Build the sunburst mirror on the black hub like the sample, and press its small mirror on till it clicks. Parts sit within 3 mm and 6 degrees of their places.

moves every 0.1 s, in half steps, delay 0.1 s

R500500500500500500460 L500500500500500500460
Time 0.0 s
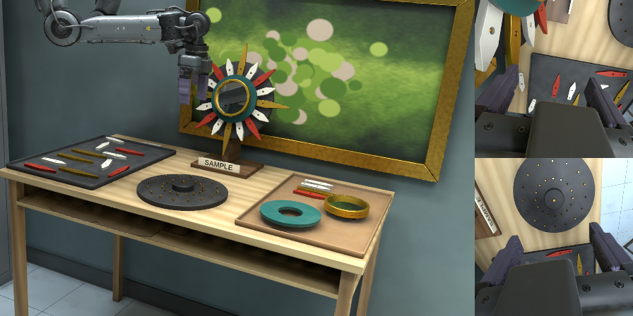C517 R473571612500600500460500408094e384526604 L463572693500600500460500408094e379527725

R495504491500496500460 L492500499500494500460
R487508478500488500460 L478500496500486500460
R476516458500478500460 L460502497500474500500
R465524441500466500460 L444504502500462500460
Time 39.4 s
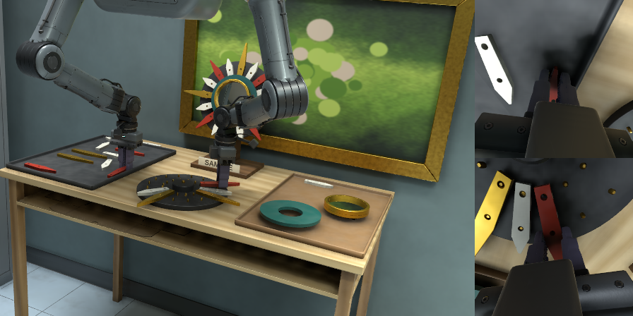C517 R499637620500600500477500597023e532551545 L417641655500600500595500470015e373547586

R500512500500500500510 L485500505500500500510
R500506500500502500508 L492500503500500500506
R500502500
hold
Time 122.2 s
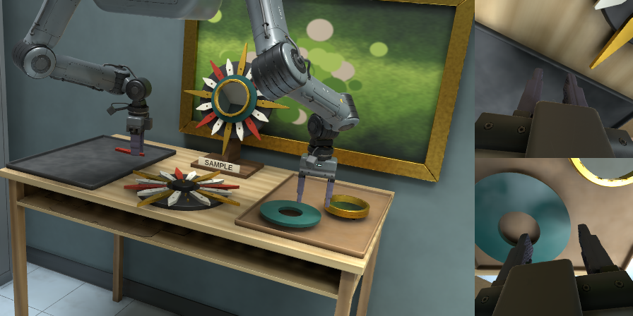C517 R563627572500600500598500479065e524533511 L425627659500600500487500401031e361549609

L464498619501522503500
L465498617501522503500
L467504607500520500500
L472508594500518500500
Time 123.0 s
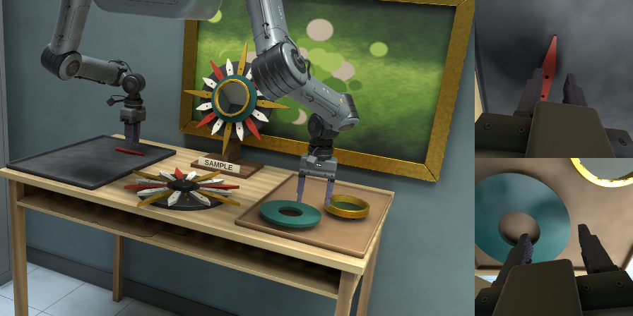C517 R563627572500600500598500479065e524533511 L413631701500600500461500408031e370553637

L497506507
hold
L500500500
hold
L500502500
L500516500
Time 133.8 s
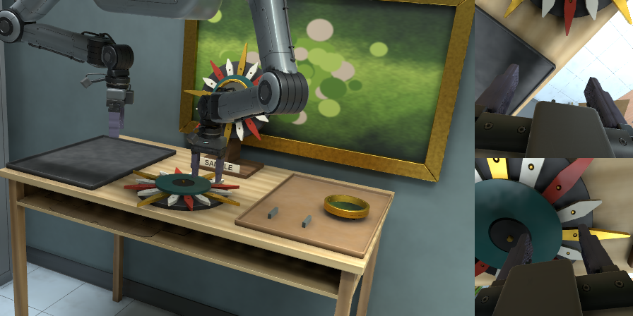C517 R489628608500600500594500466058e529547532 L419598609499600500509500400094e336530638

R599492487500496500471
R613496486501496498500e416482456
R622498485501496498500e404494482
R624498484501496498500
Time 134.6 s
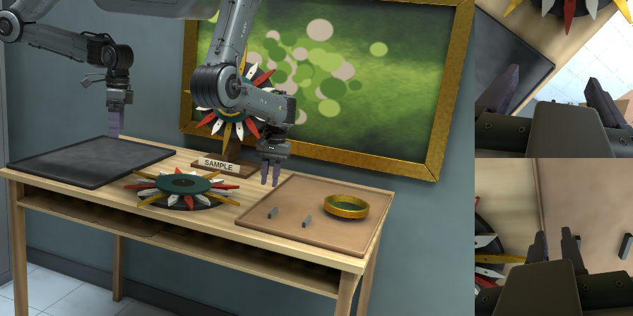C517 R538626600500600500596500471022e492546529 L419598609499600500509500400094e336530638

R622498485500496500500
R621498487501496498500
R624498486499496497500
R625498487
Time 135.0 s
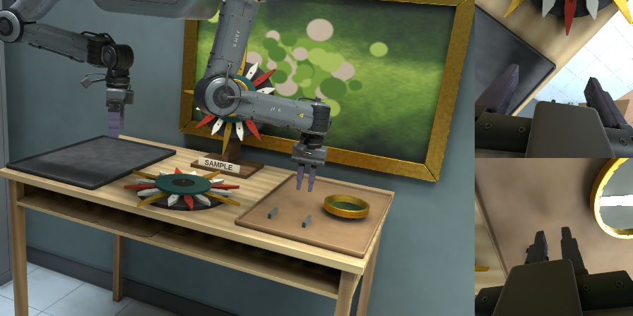C517 R560626597499600501597501474022e492555553 L419598609499600500509500400094e336530638

R624498486498498499500
R620498485500496500500
R611496485501496498500
R597496489
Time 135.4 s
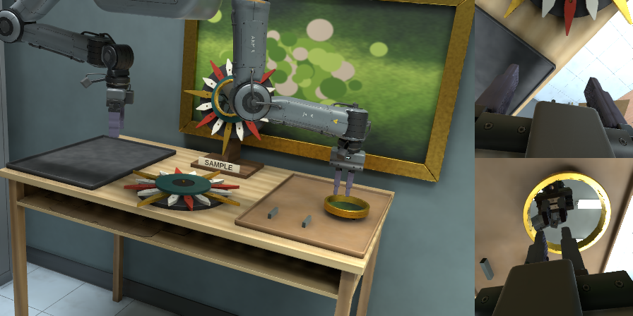C517 R590626593499600500597501477022e512558564 L419598609500600500509500400094e336530638

R575496489498498499500
R557496492
R536498497
R519498497
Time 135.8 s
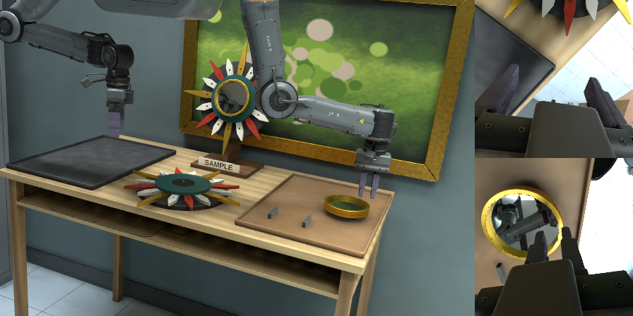C517 R605625590500600500598500478022e529556564 L419598609500600500509500400094e336530638

R507500498
hold
hold
hold
R499516502500498500500
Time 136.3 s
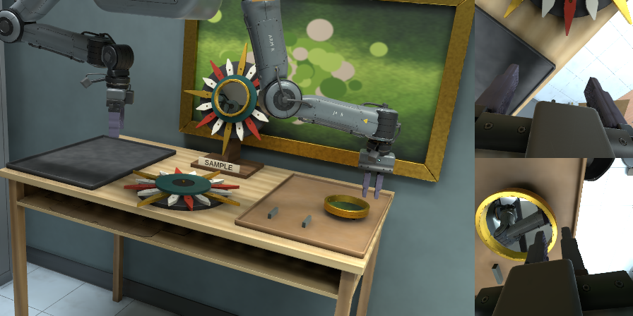C517 R607625590500600500598500478022e531555563 L419598609499600500509500400094e336530638

R500532504
R500538500
R500534500
R500524500
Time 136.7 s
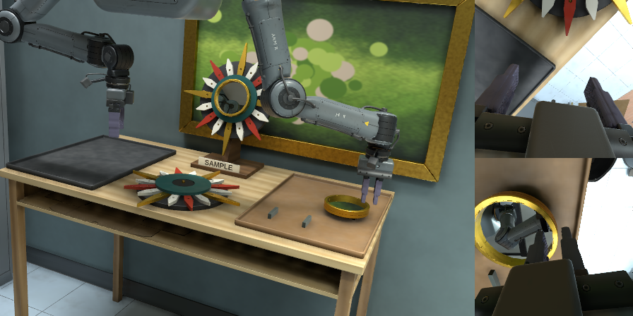C517 R607631591500600500598500479022e533554560 L419598609499600500509500400094e336530638

R500514500501500498478
R500506500
hold
hold
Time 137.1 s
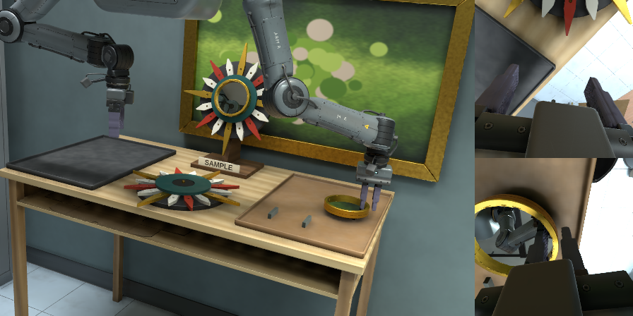C517 R607635591500600500598500479020e534554557 L419598609499600500509500400094e336530638

hold
hold
R500498500
R500484500
R497468501
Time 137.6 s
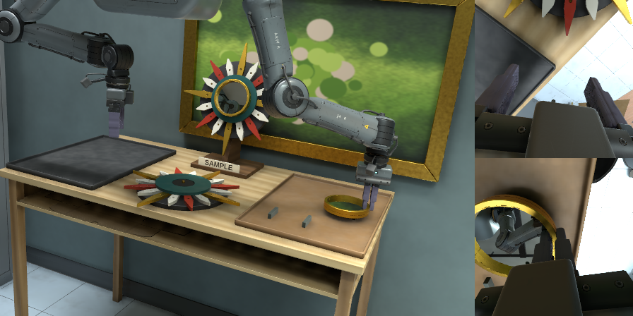C517 R607635591501600500598499479009e534554557 L419598609499600500509500400094e336530638

R486464503
R467466507499502502500
R441474509
R418480511499502502500
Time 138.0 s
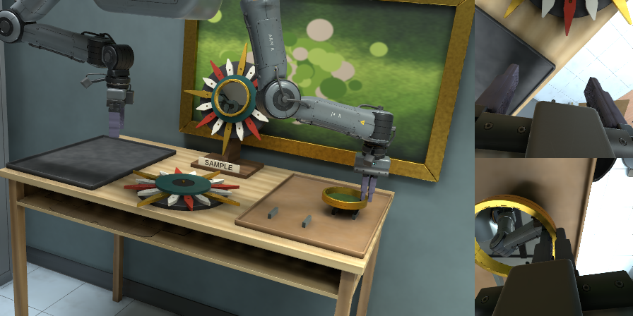C517 R603627591501600500598499478009e528556561 L419598609499600500509500400094e336530638

R399488512499504502500
R387494514500504500500
R382498516502504501500
R383500514501504503500
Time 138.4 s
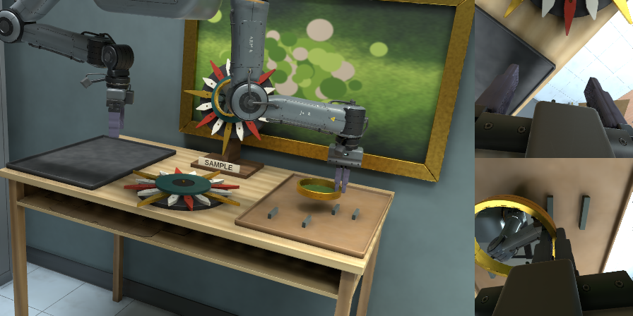C517 R582624594501600500597499476009e508558564 L419598609499600500509500400094e336530638

R384500517499504502500
R384500517500504500500
R383500514
R385502515502504501500
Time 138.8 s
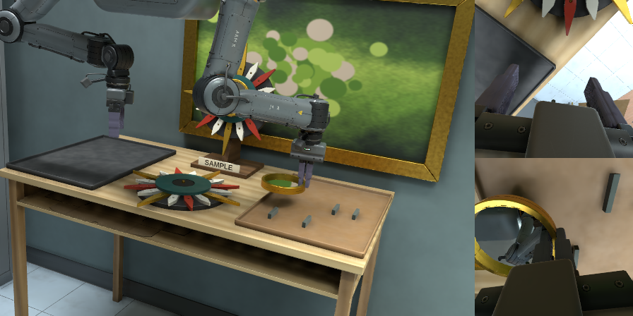C517 R556624598501600499596499473009e490554550 L419598609499600500509500400094e336530638

R385502519
R383500519501504503500
R381500518
R379502517501502503500
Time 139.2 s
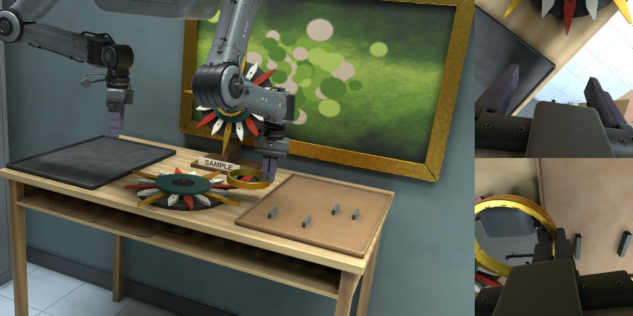C517 R530624602501600500595499470009e495544526 L419598609499600500509500400094e336530638

R382502516499504502500
R384502517
R394504514500502500500
R408506511500502500500
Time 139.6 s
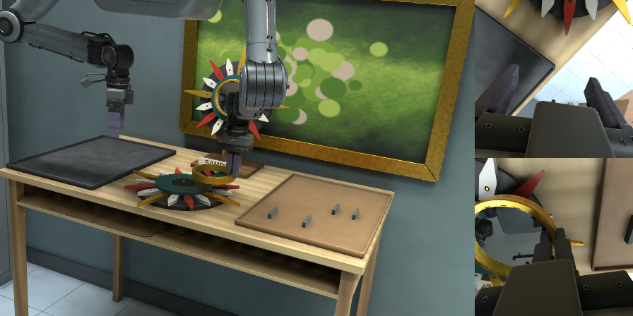C517 R507624605500600500594500467009e520542522 L419598609499600500509500400094e336530638

R430508509500502500500
R446510507
R466508504
R483506504
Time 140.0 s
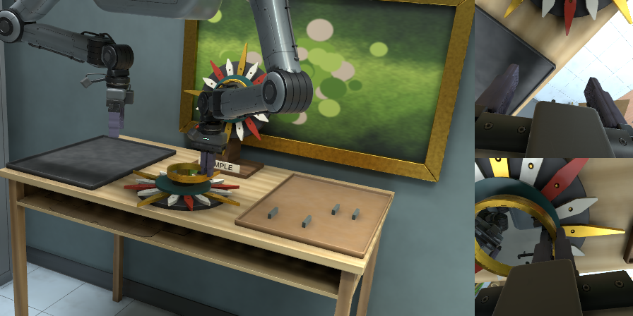C517 R487625608501600500594499466009e532546534 L419598609499600500509500400094e336530638

R495506502
R497508501501502503500
R500506500
R500502500500500500500
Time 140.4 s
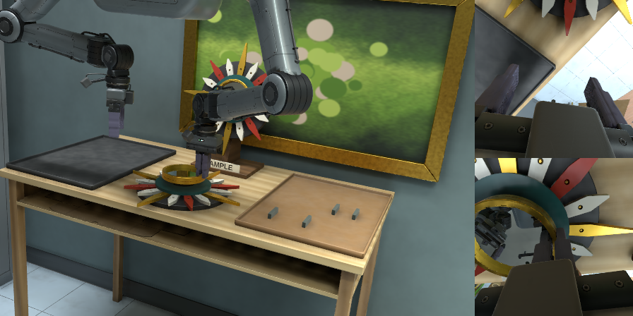C517 R484627608500600500594500465009e532547535 L419598609499600500509500400094e336530638

R502498501
hold
R500500500
R500506500
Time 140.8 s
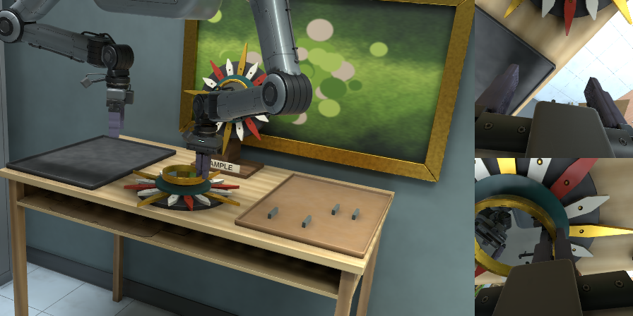C517 R484627608500600500594500465009e532547535 L419598609499600500509500400094e336530638

R499510502
R500512500
R500512500
R500508500
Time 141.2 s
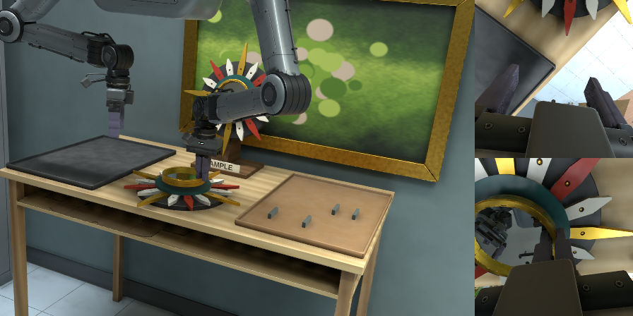C517 R484629608500600500594500465009e531548536 L419598609499600500509500400094e336530638

R500506500500500500514
R500506500
R500502500
hold
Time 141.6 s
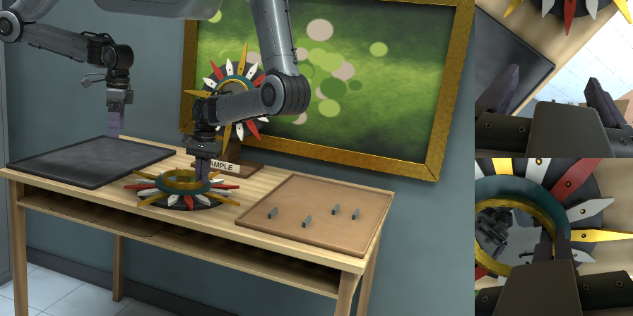C517 R484631608500600500594500465009e531548537 L419598609499600500509500400094e336530638

hold
hold
R500498500
R500488500
R496478500
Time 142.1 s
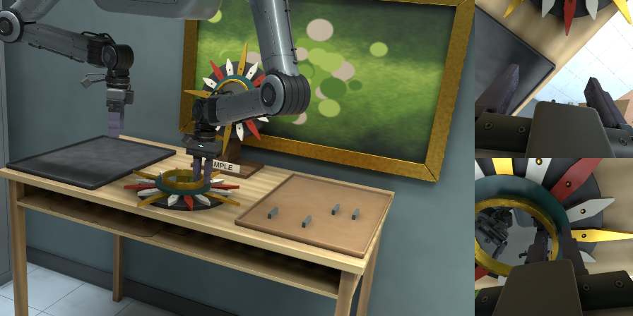C517 R484631608500600500594500465023e531548536 L419598609499600500509500400094e336530638

R473480509
R449490521
R440500526
R447506520
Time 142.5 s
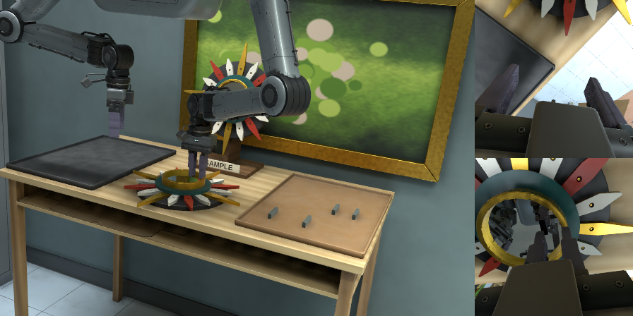C517 R478627610500600500594500465023e531550541 L419598609499600500509500400094e336530638

R465516512
R483522506
R493522502
R497518501
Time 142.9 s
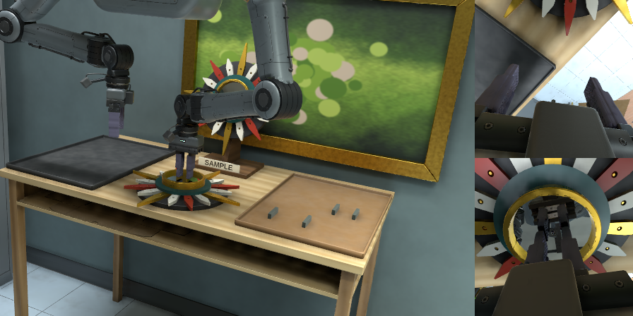C517 R470630614501600500594499465023e528553548 L419598609499600500509500400094e336530638

R500516500
R500522500
R501526498
R502530501
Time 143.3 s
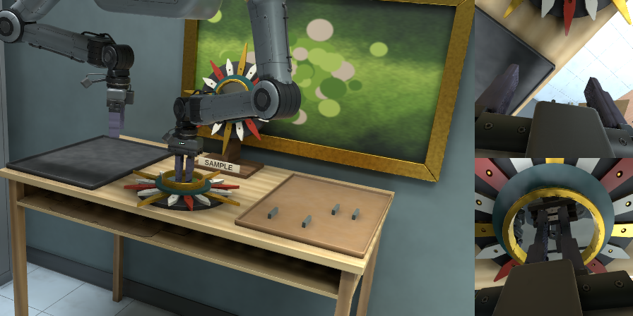C517 R470632614500600500594500465023e527553548 L419598609499600500509500400094e336530638

hold
hold
hold
R500514500
R500496500
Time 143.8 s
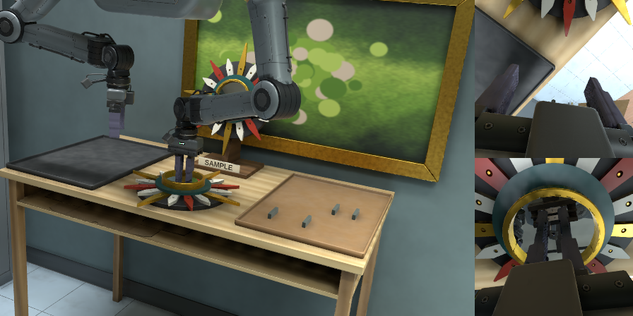C517 R470632614500600500594500465023e527553548 L419598609500600500509500400094e336530638

R502472501
R501452498500500500540
R496452488500500500540
R492458477500500500540
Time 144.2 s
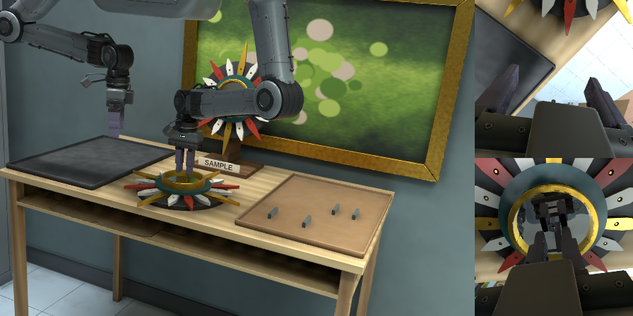C517 R470625613500600500594500465023e529553548 L419598609499600500509500400094e336530638

R487446461500500500540
R480426447500500500540
R478416440500500500540e548488519
R480418441500500500531e539490522
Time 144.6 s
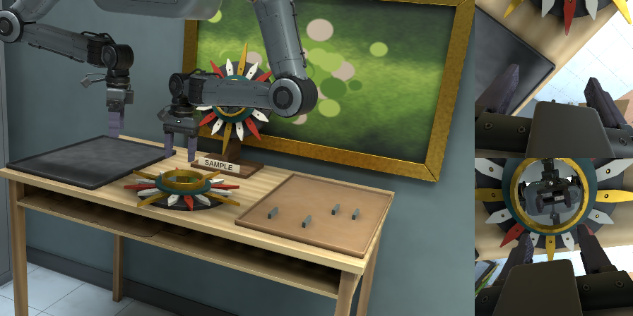C517 R466611604500600500594500465063e538551550 L419598609500600500509500400094e336530638

R482430448
R486446460
R488466476
R492482486
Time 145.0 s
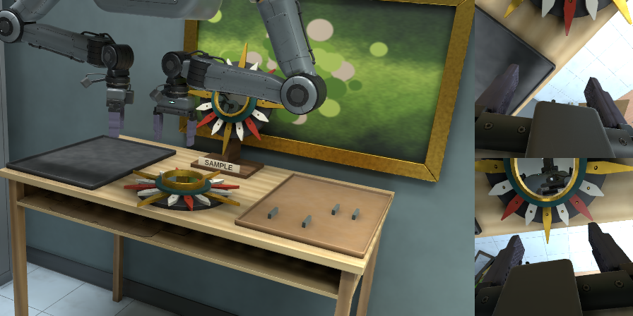C517 R463597594500600501594500465094e544549555 L419598609499600500509500400094e336530638

hold
R501498498
hold
hold
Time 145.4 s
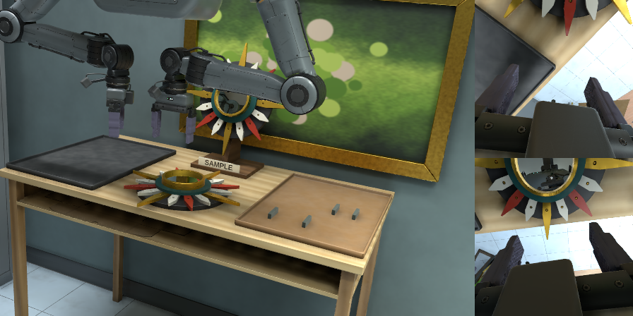C517 R462595593500600500594500465094e544549555 L419598609499600500509500400094e336530638

hold
hold
hold
hold
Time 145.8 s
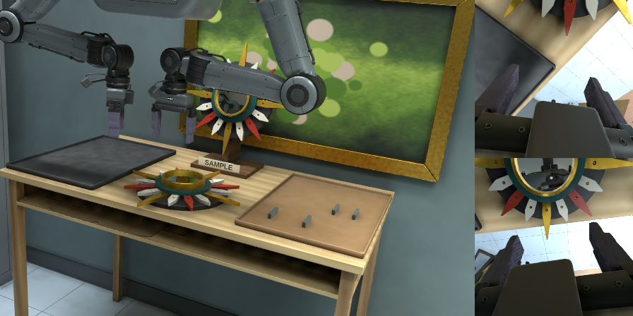C517 R462595593500600500594500465094e544549555 L419598609499600500509500400094e336530638

hold
hold
hold
hold
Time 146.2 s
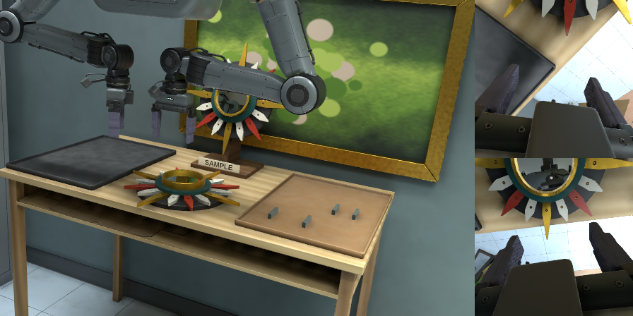C517 R462595593500600500594500465094e544549555 L419598609499600500509500400094e336530638

done
